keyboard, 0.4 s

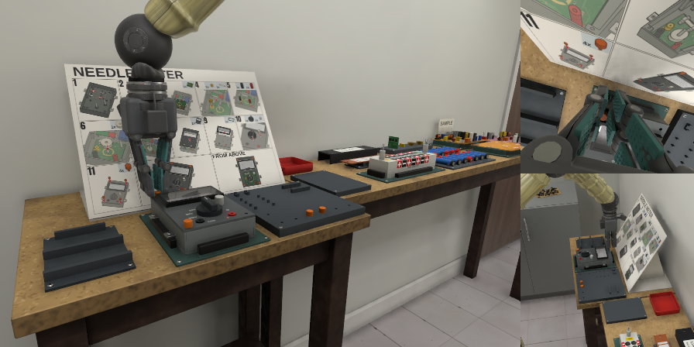R -186 170 562, 0 100 0, 84 0 55, 10. Camera 219, 0 26 97, 100 -2 0

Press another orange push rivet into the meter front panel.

> f1 z15
